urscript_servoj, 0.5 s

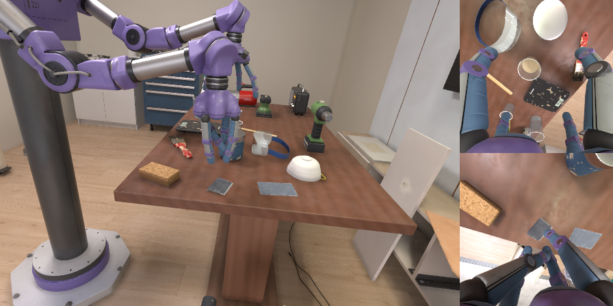R joints 40 1 66 46 -130 72, 708 -272 863, 5 -2 -100, 90 -44 5, 0, tips 0 27 161, 31 5 189, -1 35 190, -31 3 189. L joints 55 -15 54 47 -143 135, 732 90 979, 0 0 -100, -36 -93 0, 195, tips 0 110 179, 110 0 179, 0 -110 179, -110 0 179. Camera 738 -948 1158, 2 92 -40, 100 2 8
servoj([0.6950, 0.0143, 1.1551, 0.8068, -2.2643, 1.2587]) # right
rq_move(255) # right
set_thumb([0.000, 0.027, 0.161]) # right
set_index([0.031, 0.005, 0.189]) # right
set_middle([-0.001, 0.035, 0.190]) # right
set_ring([-0.031, 0.003, 0.189]) # right
servoj([0.9615, -0.2700, 0.9511, 0.8143, -2.4919, 2.3492]) # left
rq_move(0) # left
set_thumb([0.000, 0.110, 0.179]) # left
set_index([0.110, 0.000, 0.179]) # left
set_middle([0.000, -0.110, 0.179]) # left
set_ring([-0.110, 0.000, 0.179]) # left

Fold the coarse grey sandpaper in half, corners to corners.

servoj([0.7322, 0.0153, 1.1989, 0.9157, -2.4214, 1.3656]) # right
set_thumb([0.000, 0.029, 0.159]) # right
set_middle([-0.001, 0.033, 0.190]) # right
servoj([0.9611, -0.2704, 0.9518, 0.8133, -2.4916, 2.3489]) # left
